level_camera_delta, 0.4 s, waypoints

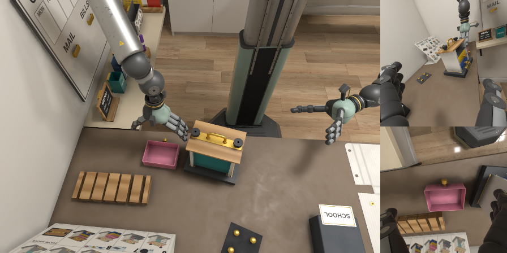R -138 768 430, -3 99 -16, 99 0 -15, 126, tips 0 -97 130, 23 95 133, 0 95 133, -23 97 132. L 369 689 413, -93 12 -35, -27 44 85, 126, tips 0 88 138, 23 -86 139, 0 -86 139, -23 -86 140. Base. Camera 1661, -3 86 51, 100 3 0

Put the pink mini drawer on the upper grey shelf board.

R503529495500499500499t500500500i500501499m500502499r500500500 L500500500500500500500t500500500i500500500m500500500r500500500 B500500500
